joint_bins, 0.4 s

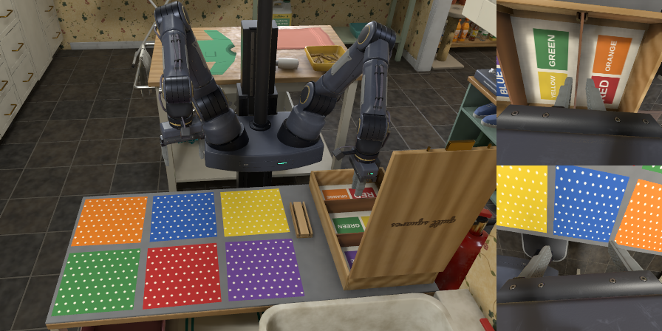R joints -13 8 -15 97 -19 76 -12, 408 -289 198, -1 0 -100, 26 -97 0, 93. L joints 2 27 7 93 -25 64 -74, 483 231 103, 0 0 -100, -100 0 0, 22. Torso joints 490. Base. Camera 1396 -219 946, -78 9 -62, 11 99 2

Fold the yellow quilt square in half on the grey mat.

128 135 136 133 127 119 87 191 113 131 131 132 127 128 147 73 128 128 128 128
